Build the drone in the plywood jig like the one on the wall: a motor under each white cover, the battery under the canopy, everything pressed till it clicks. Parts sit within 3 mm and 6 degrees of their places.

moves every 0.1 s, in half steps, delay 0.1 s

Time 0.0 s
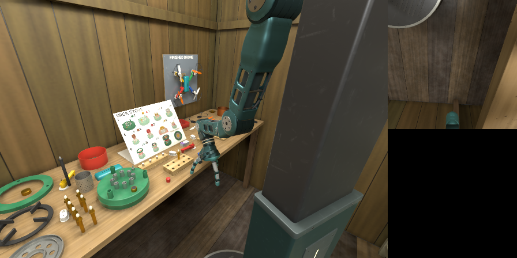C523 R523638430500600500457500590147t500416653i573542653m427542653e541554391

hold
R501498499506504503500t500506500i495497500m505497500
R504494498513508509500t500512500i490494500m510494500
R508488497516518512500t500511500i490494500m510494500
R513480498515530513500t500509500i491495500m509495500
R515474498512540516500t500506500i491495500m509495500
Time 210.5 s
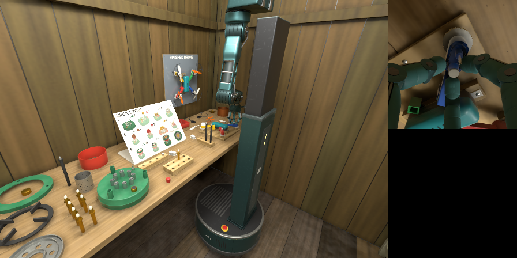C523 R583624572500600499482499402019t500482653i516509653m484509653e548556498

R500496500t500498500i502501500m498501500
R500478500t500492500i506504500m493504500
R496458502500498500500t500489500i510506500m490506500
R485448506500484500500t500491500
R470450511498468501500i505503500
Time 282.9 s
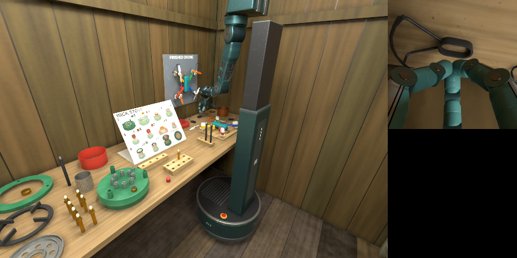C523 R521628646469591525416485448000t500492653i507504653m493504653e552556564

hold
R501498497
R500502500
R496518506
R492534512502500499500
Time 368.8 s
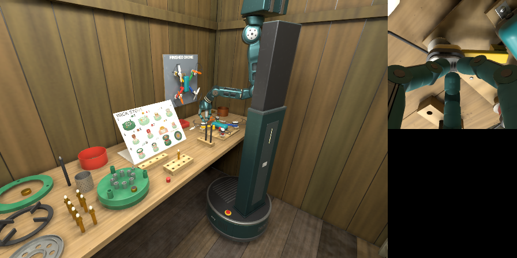C523 R525618563500600500592500461005t500489652i512507652m492504652e606557545

Rt500504500i496498500
Rt500505500i496498500
R500502500i495497500
R500506500t500503499i497498499
R500512500t500506497i494497497m507496496
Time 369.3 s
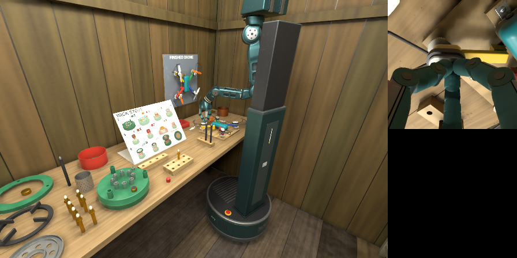C523 R525619563500600500592500461000t500492654i508505654m493504654e606557545

R500518500
R503522500t500506497
R503528500t500509496i491495495m510494494
R503534500t500511494i488493492m514492492
hold
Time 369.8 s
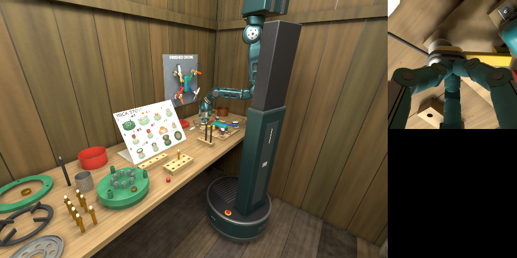C523 R525620563498600500592502461000t500493653i507504653m494503653e606557545

R503534500
hold
hold
R503514500t500508496i491495494m511494494
R503498500t500505498i495497497m506496497
R503496500t500494499i504502499m495503499
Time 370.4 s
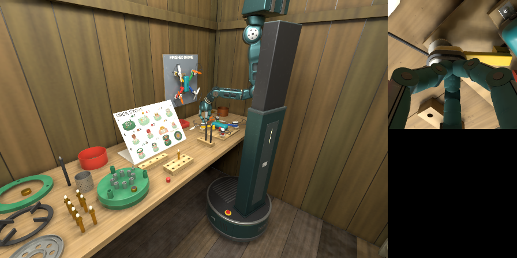C523 R525620563500600500592500461000t500493653i507504652m494503653e606558545

R503496500t500486499i511506500m488507499
Rt500482500i515509501m484509500
Ri513507501
hold
hold
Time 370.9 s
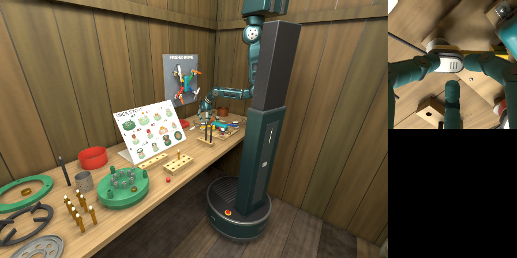C523 R525619563500600500592500461034t500474653i522513652m478512653e606557545

hold
R498502501
R493506504500504500500
R487510506500508500500
R489512506
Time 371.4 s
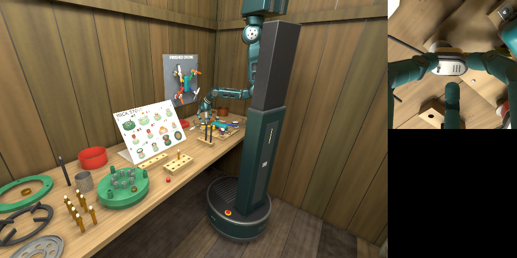C523 R524620563500600500591500458035t500474653i523513652m478513653e604558545

R495510504
R498506501
hold
hold
Rt500504500i498499500m503498500
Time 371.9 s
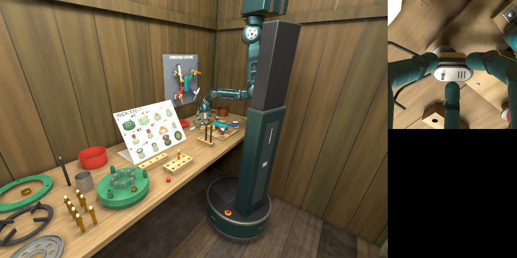C523 R523622564500600500591500458035t500474653i523513652m478513653e604558545

Rt500506500i496498500m505497500
hold
Rt500502499i499499500m502499499
Rt500504498i496498498m506496497
hold
Rt500505498i495497498m507496497
R500502500
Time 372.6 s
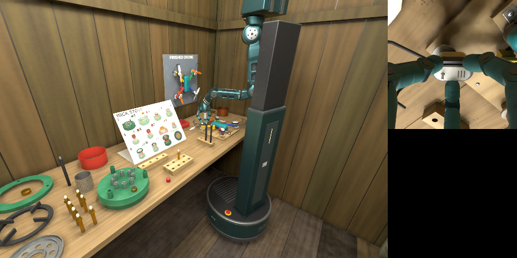C523 R523622564500600500591500458025t500480652i519511652m481511652e604558545

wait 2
R500506500
R500514500
R500522500
R500530500
R500536500
R500536500
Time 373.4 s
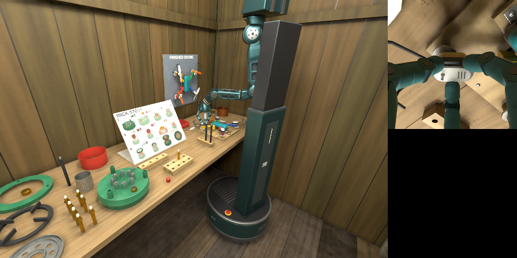C523 R523622564499600500591501458026t500480651i519511652m481511650e603558545

hold
hold
R500518500
R500504500t500502500
R500500500t500499500i498499499m502499500
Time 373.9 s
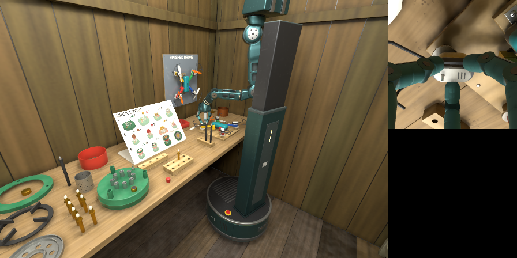C523 R523622564499600499591500458026t500480651i519511652m481511651e604558545

R500500500t500493501i504502500m496502501
R500494500t500489501i507504500m492504501
R500486500t500490501i508504501m491505501
R500478500
R500478500m498501500
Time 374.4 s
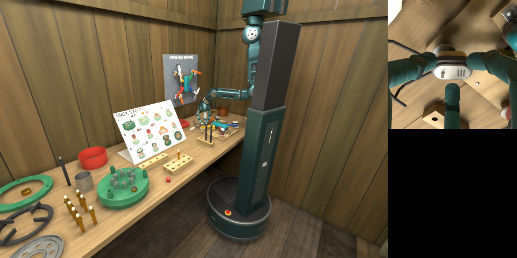C523 R523620564500600500591500458043t500469652i526515652m474515652e604558545

R500486500
hold
hold
hold
R497492505498508501500t500505500i495497500m504497500
R495486509498516501500t500511500i491495500m509495500
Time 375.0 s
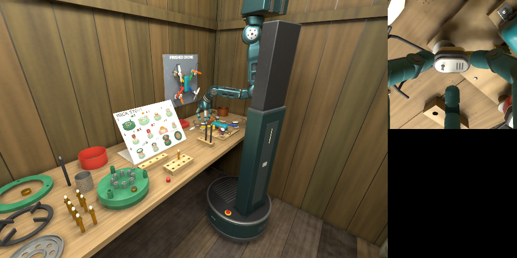C523 R523617564500600500590500457045t500469652i527515652m473516652e604558545

R496486511498522501500t500503499i496498499m503498499
R496490511498526501500t500504499i494496498m506496498
R495492512496530501500t500503500i497498500m503498500
R493492514496532501500t500503501m502499501
R494494515496534501500t500503501m502499501
